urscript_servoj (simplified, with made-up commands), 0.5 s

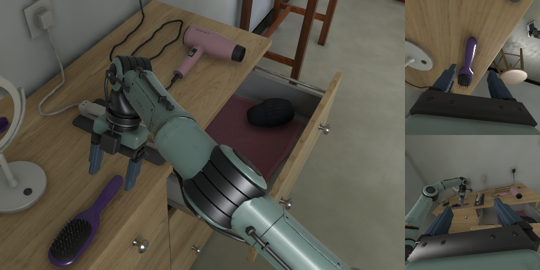R joints -10 -34 -7 147 85 46 60, 228 -62 324, 55 83 -7, 83 -55 -9, 94. L joints 36 41 33 50 -58 91 131, 400 511 80, -23 29 -93, -63 -77 -9, 72. Torso joints 275. Camera -156 499 779, 65 -20 -73, -27 -96 3
right: servoj([-0.1820, -0.5893, -0.1296, 2.5577, 1.4879, 0.8101, 1.0400])
right: rq_move(0)
left: servoj([0.6255, 0.7176, 0.5763, 0.8794, -1.0182, 1.5820, 2.2916])
left: rq_move(60)
set_torso([0.275])

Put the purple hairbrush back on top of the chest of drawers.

right: servoj([-0.1821, -0.5891, -0.1287, 2.5575, 1.4883, 0.8092, 1.0402])
left: servoj([0.6979, 0.4785, 0.6227, 1.1540, -0.9157, 1.5894, 2.3662])
left: rq_move(1)
